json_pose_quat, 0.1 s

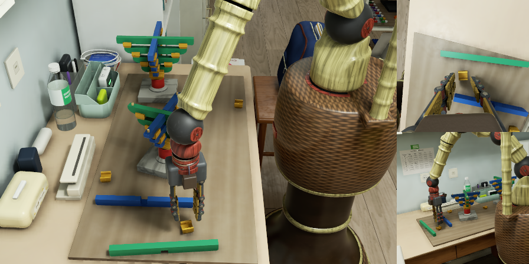R 494 366 86, 0 -1 -100, 98 20 0, 41. Camera 493 1158 955, -3 -79 -61, -100 4 0
{"arm": {"position": [0.494, 0.366, 0.086], "rotation": [0.003, 0.632, 0.775, -0.002], "gripper": 0.041}}

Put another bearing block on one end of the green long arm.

{"arm": {"position": [0.495, 0.365, 0.077], "rotation": [0.002, 0.631, 0.776, 0.001]}}
